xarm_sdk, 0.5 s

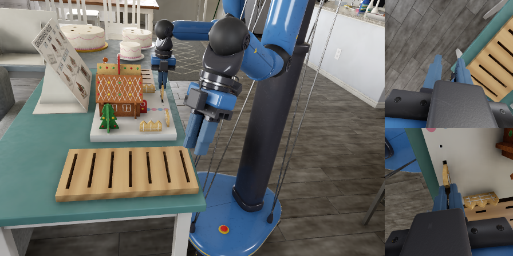R 305 -183 87, 0 0 -100, 98 -20 0, 7. L 413 448 217, 28 19 -94, 31 -94 -10, 26. Base. Camera 625 903 549, -35 -79 -50, -93 35 9
right.set_servo_cartesian([304.9, -183.2, 87.1, -179.8, 0.2, 78.6])
right.set_gripper_position(63)
left.set_servo_cartesian([413.0, 448.1, 217.4, -173.9, -18.8, 16.4])
left.set_gripper_position(235)
base.move(0.0, 0.0, 0.0)

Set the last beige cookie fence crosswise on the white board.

right.set_servo_cartesian([304.6, -180.4, 81.4, -179.9, -0.2, 79.8])
right.set_gripper_position(72)
left.set_servo_cartesian([413.0, 448.1, 217.2, -173.9, -18.9, 16.4])
